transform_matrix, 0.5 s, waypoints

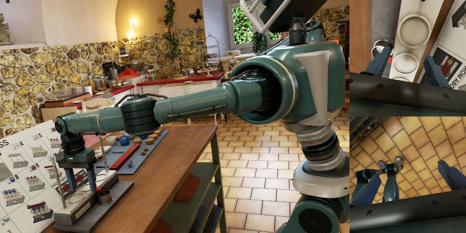R 350 -329 982, 0 0 -100, 0 -100 0, 110. L 513 528 941, 0 0 -100, 92 39 0, 66. Base. Camera -299 914 1341, 67 -70 -25, -74 -66 -13
right matrix: 1.000 0.001 0.000 0.350 0.001 -1.000 0.000 -0.329 0.000 0.000 -1.000 0.982; gripper: 0.110
left matrix: -0.394 0.919 0.000 0.513 0.919 0.394 -0.001 0.528 -0.001 0.000 -1.000 0.941; gripper: 0.066
base: 0.000 0.000 0.000

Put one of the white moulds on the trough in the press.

right matrix: 1.000 0.001 0.000 0.349 0.001 -1.000 0.000 -0.330 0.000 0.000 -1.000 0.982
left matrix: -0.391 0.920 -0.041 0.437 0.914 0.393 0.098 0.554 0.106 0.001 -0.994 1.059
